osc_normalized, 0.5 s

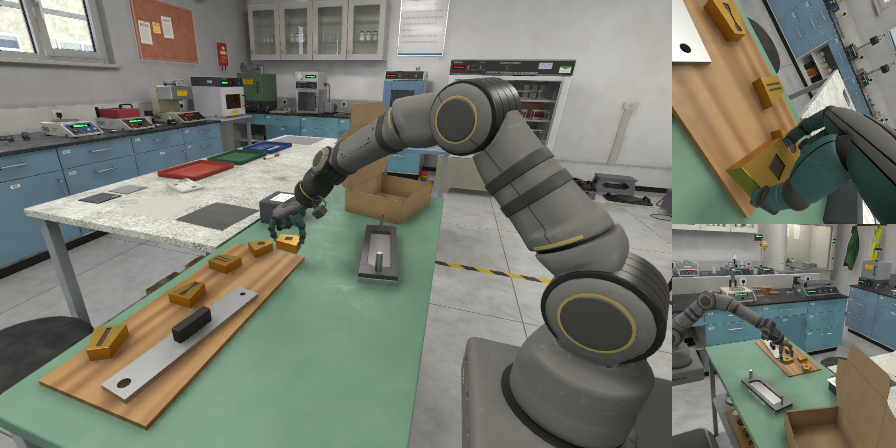R 580 -249 883, 4 -20 -98, 99 14 1, 34, tips 13 7 105, 14 69 105, 5 38 53. Base. Camera 249 396 1224, 29 -88 -39, -95 -32 2

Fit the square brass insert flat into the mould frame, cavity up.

[-0.132, -0.042, -0.002, -0.005, 0.005, -0.559, 0.55, 0.000, 0.000, 0.000, 0.000, 0.000, 0.000, 0.000, 0.000, 0.000, 0.000, 0.000, 0.000]
